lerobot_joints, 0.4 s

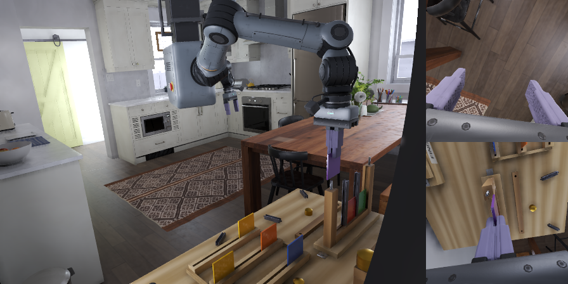R joints 29 117 -53 86 -70 25 48, 214 -736 274, 0 1 -100, -41 91 1, 3. L joints -15 105 6 131 -65 5 -97, 347 388 219, 10 -9 -99, -79 -61 -2, 94. Torso joints 599. Base. Camera -281 -1336 520, 26 93 -26, 95 -29 -8
{"right_j1.pos": 29.4, "right_j2.pos": 117.3, "right_j3.pos": -53.5, "right_j4.pos": 86.3, "right_j5.pos": -70.5, "right_j6.pos": 25.2, "right_j7.pos": 47.9, "right_grip.pos": 3, "left_j1.pos": -15.2, "left_j2.pos": 105.2, "left_j3.pos": 6.1, "left_j4.pos": 130.8, "left_j5.pos": -65.4, "left_j6.pos": 4.8, "left_j7.pos": -97.3, "left_grip.pos": 100, "t1.pos": 598.6, "forward.pos": 0.0, "left.pos": 0.0, "turn_left.pos": 0.0}

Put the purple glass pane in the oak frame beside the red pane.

{"right_j1.pos": 23.4, "right_j2.pos": 115.2, "right_j3.pos": -49.9, "right_j4.pos": 83.7, "right_j5.pos": -68.2, "right_j6.pos": 25.6, "right_j7.pos": 49.1, "right_grip.pos": 0, "left_j1.pos": -14.9, "left_j2.pos": 105.2, "left_j3.pos": 6.1, "left_j4.pos": 130.8, "left_j5.pos": -65.6, "left_j6.pos": 5.0, "left_j7.pos": -97.2, "left_grip.pos": 100, "t1.pos": 597.6, "forward.pos": -0.1, "left.pos": -0.2, "turn_left.pos": 0.0}
